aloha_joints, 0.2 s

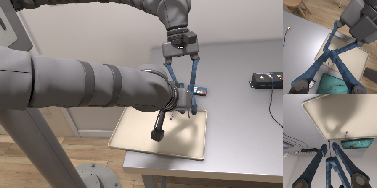R joints 101 30 -131 80 -46 24 114, 684 -97 96, 34 55 -76, -93 31 -19, 20. L joints 86 7 -95 52 -89 70 -61, 682 -79 133, 8 -49 -87, -99 -16 0, 0. Camera 663 -581 548, -18 77 -61, 98 10 -15
[1.502, 0.126, -1.658, 0.912, -1.558, 1.221, -1.069, 0.00, 1.759, 0.518, -2.290, 1.400, -0.811, 0.424, 1.992, 0.16]

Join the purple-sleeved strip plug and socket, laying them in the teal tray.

[1.511, 0.156, -1.674, 1.005, -1.608, 1.150, -0.862, 0.00, 1.864, 0.461, -2.486, 1.538, -0.746, 0.084, 2.310, 0.16]
